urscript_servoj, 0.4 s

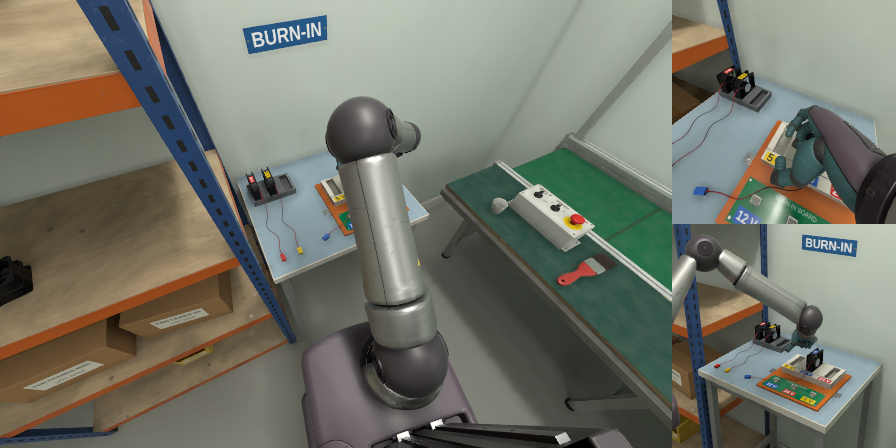R joints -3 48 -39 86 -99 -71 106, 602 -50 115, -17 46 -87, 95 31 -2, 20, tips 16 22 107, 17 70 108, 6 44 74, -10 40 66, -21 39 59. Torso joints 630. Base. Camera 14 134 707, 57 -15 -80, -26 -97 0
servoj([-0.0548, 0.8366, -0.6726, 1.5061, -1.7292, -1.2461, 1.8514])
rq_move(201)
set_thumb([0.016, 0.022, 0.107])
set_index([0.017, 0.070, 0.108])
set_middle([0.006, 0.044, 0.074])
set_ring([-0.010, 0.040, 0.066])
set_little([-0.021, 0.039, 0.059])
set_torso([0.630])
set_base([0.000, 0.000, 0.0000])

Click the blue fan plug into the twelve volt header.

servoj([-0.1518, 0.7160, -0.6652, 1.7485, -1.7548, -1.2154, 1.6585])
rq_move(209)
set_thumb([0.017, 0.024, 0.106])
set_index([0.017, 0.068, 0.108])
set_little([-0.021, 0.039, 0.060])
